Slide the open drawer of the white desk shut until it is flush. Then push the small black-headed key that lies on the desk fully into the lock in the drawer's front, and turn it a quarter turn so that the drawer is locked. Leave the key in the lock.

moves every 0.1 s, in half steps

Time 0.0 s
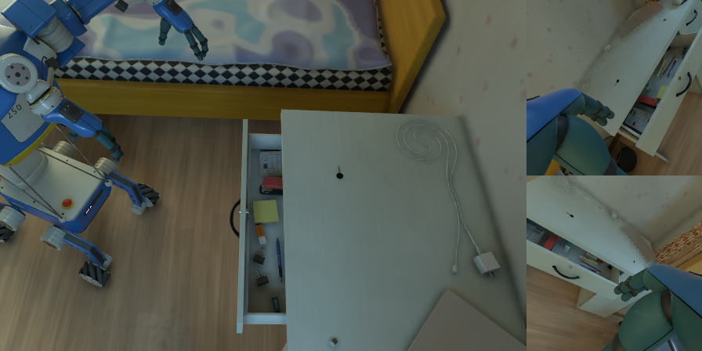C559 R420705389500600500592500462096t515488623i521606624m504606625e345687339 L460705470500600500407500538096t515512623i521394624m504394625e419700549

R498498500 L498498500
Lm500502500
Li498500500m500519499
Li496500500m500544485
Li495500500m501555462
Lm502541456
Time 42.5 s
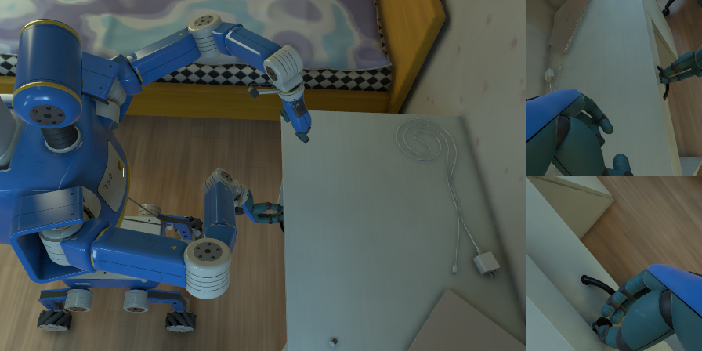C559 R534787390599510505491599488012t514534623i523561626m506561625e486719323 L537735430498593537440470574019t517477606i517429607m506456574e476710490

R484498499t499491502
R469498500
R455498499
R439500500t501498501
R422504500t502505499
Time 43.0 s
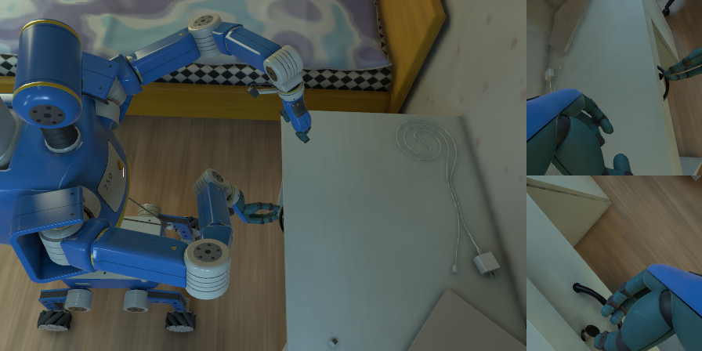C559 R526787390599509506491599488020t513526625i523560626m506561625e486719323 L537735430498593537439470574019t517477606i517429607m506456574e476710490

R408506499t502507499
R404504499t501506499
R412504500
R431502500
R453502501
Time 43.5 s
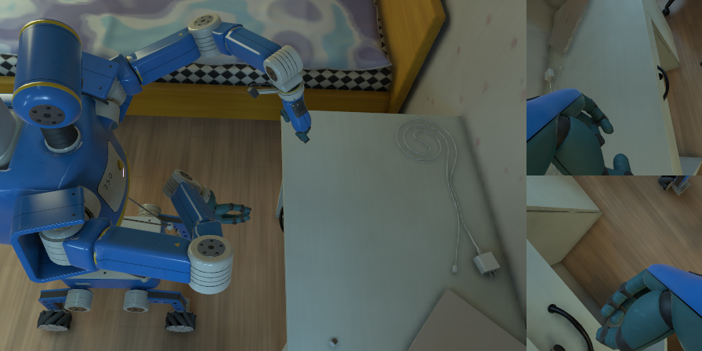C559 R505788390599510506491599488013t515533624i523560626m506561625e487723327 L537735430498593537439470574019t517477606i517429607m506456574e476710490

R474498499
R488498500
hold
R498498500
hold
hold
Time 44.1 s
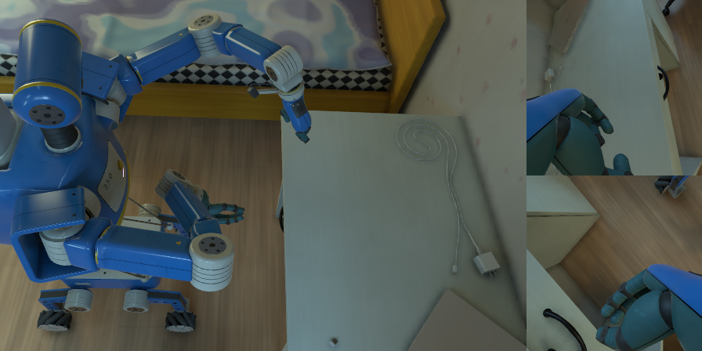C559 R502789390599510505491599488013t515533624i523560626m506561625e487725329 L537735430498593537440470574019t517477606i517429607m506456574e476710490

hold
hold
hold
R498498498
hold
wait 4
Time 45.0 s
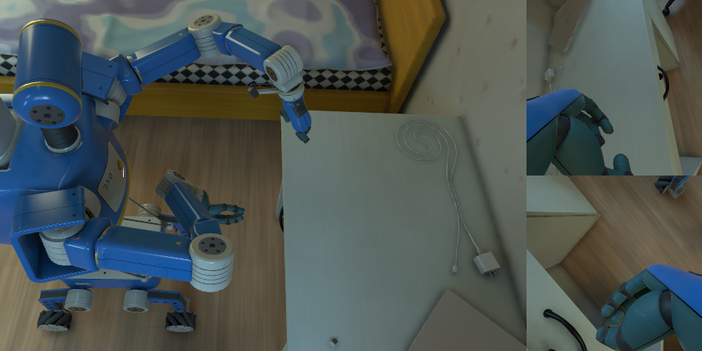C559 R502789390599510505491599488013t515533624i523560626m506561625e487725328 L537735430498593537440470574019t517477606i517429607m506456574e476710490

hold
hold
hold
hold
hold
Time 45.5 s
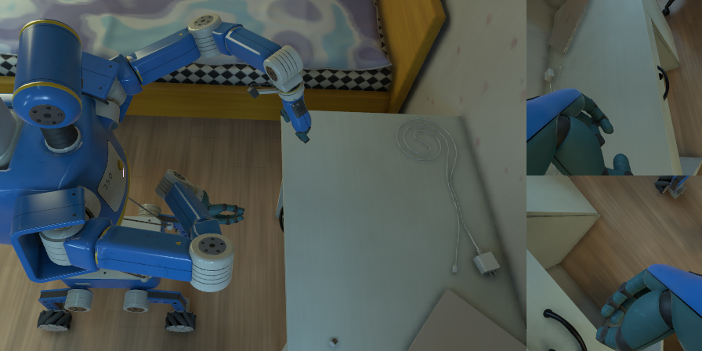C559 R502789390599510505491599488013t515533624i523560626m506561625e487725328 L537735430498593537440470574019t517477606i517429607m506456574e476710490

done
